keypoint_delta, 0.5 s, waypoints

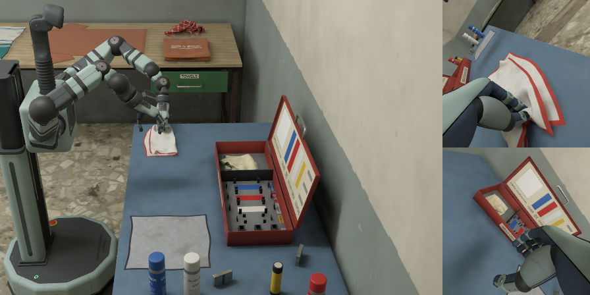R -223 892 1594, 0 100 0, 100 0 8, 52, tips 12 7 105, 18 72 105, 3 72 106, -11 72 102. L -234 1119 1996, 0 100 -2, -8 2 100, 0, tips 12 -31 105, 17 -42 105, 4 -42 106, -11 -39 102. Base. Camera 1132, 1 52 86, 100 -3 0

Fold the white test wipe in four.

R500500500496500499505500500t500500500i500500500m500500500r500500500 L501502494500500500500500500t503474488i499515493m500508496r500500500 B500500500
